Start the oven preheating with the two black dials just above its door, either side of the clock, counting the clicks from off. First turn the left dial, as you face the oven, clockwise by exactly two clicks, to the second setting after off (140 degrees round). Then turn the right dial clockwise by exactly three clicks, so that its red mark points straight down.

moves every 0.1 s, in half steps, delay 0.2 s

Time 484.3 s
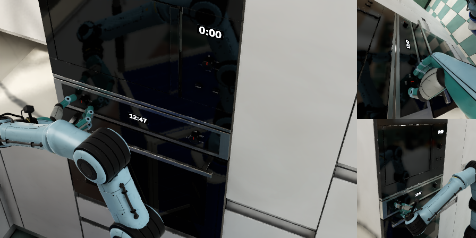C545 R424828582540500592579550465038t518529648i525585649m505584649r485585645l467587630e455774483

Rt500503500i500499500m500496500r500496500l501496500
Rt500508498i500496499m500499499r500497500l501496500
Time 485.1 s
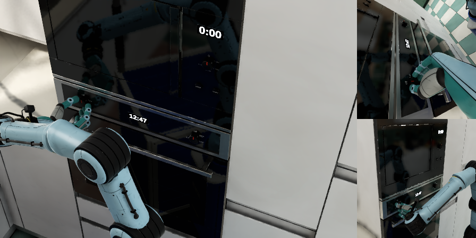C545 R424828582540500592575558468021t518537647i525577649m505575648r485573645l468575630e457773481

R497504501551498623500t502518495i500490497m500497499
R497504501552498627500t502518494
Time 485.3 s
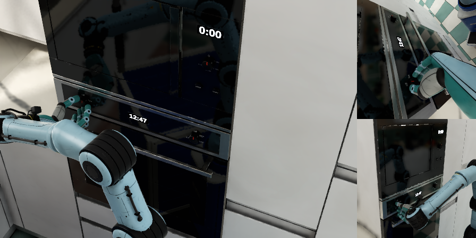C545 R425827582540499592557579476021t518537648i525577649m505574648r485573645l468575630e464772476

R496504501551498623500t503520494i499489497m500495499r500498500l500499500
R496504501547498617500t503519494m500496499
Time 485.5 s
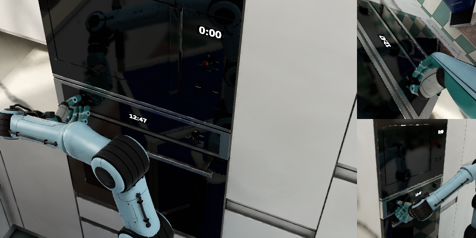C545 R425827582540499591526596490021t517537647i525576649m505574648r485573645l468575630e473771470

R496504501543496605500
R496504501539496593500t502518495
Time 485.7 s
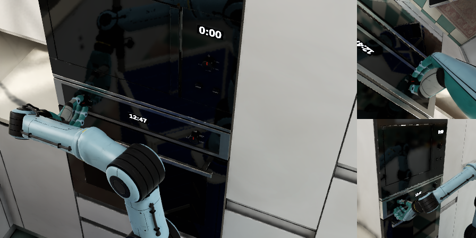C545 R425827582541499591491599506020t518537647i525576649m505574648r485572645l468574630e482771463

R496504501535496581500
R496504501529496572500t501517495i499490497
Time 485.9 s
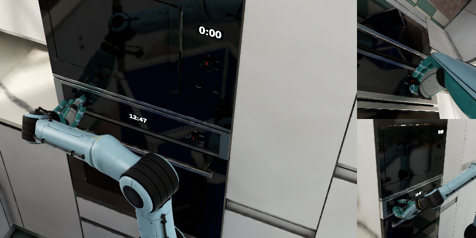C545 R425827582541499591468594515020t518537647i525576649m504574648r485571645l468574630e485772460

R496504501526496563500t501516495m501498499
R496504501524496558500t501515496i499491498
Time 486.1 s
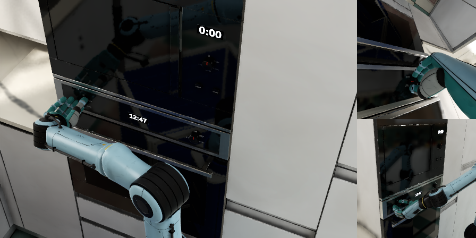C545 R425827582541499591446581525020t518537648i525576649m504573648r485571645l468574630e490773455

R495504502523496553500t500514496
R493504502521498552500e528526463
